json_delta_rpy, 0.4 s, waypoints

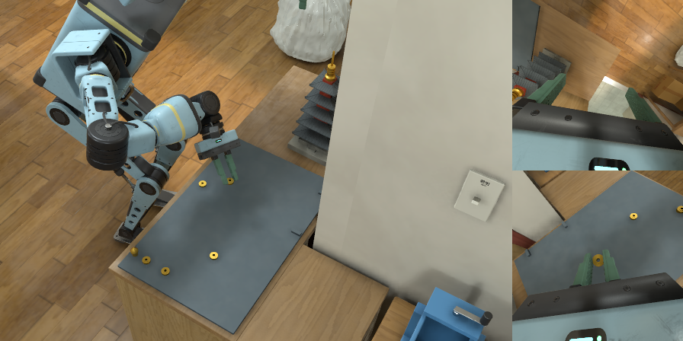R 500 -376 872, 52 -51 -68, -70 -71 0, 20. L 567 162 1130, 0 0 -100, 0 100 0, 110. Base. Camera 854 -1401 2143, -17 64 -75, 96 29 2

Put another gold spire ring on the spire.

{"right": {"position": {"x": 57.5, "y": 104.8, "z": 90.7}, "rotation": {"roll": -0.2, "pitch": 0.2, "yaw": 9.0}, "grip": 0.11}, "left": {"position": {"x": -0.2, "y": -0.1, "z": 0.1}}}
